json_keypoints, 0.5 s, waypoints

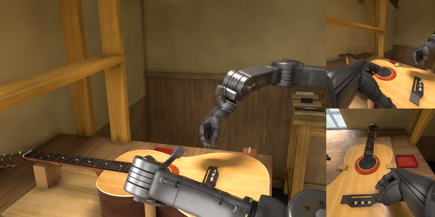R 546 55 1072, -18 61 -77, 87 -28 -41, 9, tips 13 28 105, 20 50 106, 5 50 106, -9 34 56, -18 32 50. L 599 271 1074, -25 -68 -69, -87 48 -16, 81, tips 13 10 103, 18 -89 104, 3 -90 105, -11 -90 102, -24 -88 86. Base. Camera 320 904 1479, 38 -87 -32, -92 -39 -4
{"right": {"points": [566.8, -18.2, 1164.8, 533.2, 58.8, 1078.0, 558.5, 50.7, 1065.9], "thumb": [12.9, 28.5, 104.5], "index": [19.9, 50.4, 105.8], "middle": [5.2, 50.0, 105.5], "ring": [-8.6, 34.0, 55.6], "little": [-18.2, 32.3, 50.3]}, "left": {"points": [629.2, 353.2, 1156.6, 555.3, 295.2, 1066.6, 642.4, 247.2, 1082.2], "thumb": [12.7, 10.3, 103.3], "index": [17.7, -89.0, 104.3], "middle": [3.3, -89.5, 105.3], "ring": [-10.6, -90.1, 102.1], "little": [-23.7, -87.9, 85.7]}, "base": [0.0, 0.0, 0.000]}

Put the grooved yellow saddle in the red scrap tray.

{"right": {"points": [546.2, 104.1, 1166.7, 517.1, 121.3, 1050.6, 546.1, 121.0, 1047.0], "thumb": [12.7, 28.0, 104.2], "middle": [5.2, 49.6, 105.1], "ring": [-8.6, 34.1, 55.5], "little": [-18.0, 32.3, 50.3]}, "left": {"points": [629.2, 353.3, 1156.7, 555.3, 295.4, 1066.7, 642.3, 247.4, 1082.3]}}
